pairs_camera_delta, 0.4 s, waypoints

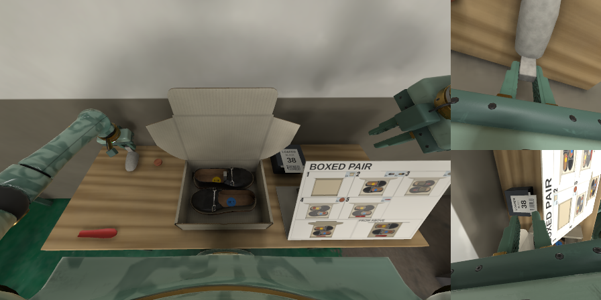R 340 -28 329, 4 30 95, 11 95 -30, 20. L -435 -14 684, -3 38 93, -99 11 -8, 21. Base. Head 0 53. Camera 1376, 0 -60 -80

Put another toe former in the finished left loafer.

R: position x=+0 y=+0 z=-1 | L: position x=+19 y=-20 z=-78 rotation rx=-0.8 ry=+2.1 rz=+3.8 grip=-3
